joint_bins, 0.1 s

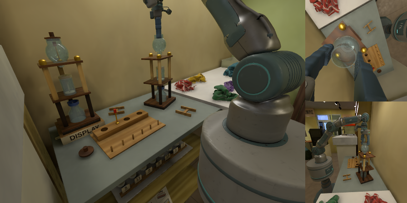R joints -6 37 47 1 99 -63, 662 70 465, -7 1 -100, -93 36 7, 59. Torso joints 197. Base. Camera -227 411 453, 87 -27 -41, -32 -95 -6

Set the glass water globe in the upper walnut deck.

128 127 131 127 126 128 133 128 128 128 128
